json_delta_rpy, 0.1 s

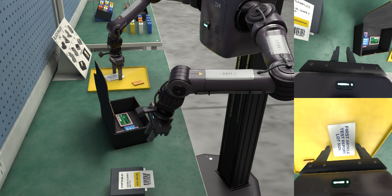R 432 -501 16, 0 0 -100, 12 -99 0, 85. L 505 250 141, 23 -34 -91, -8 -94 33, 22. Base. Camera 792 1043 806, -28 -81 -52, -94 34 -1

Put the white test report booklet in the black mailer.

{"right": {"grip": 0.73}}
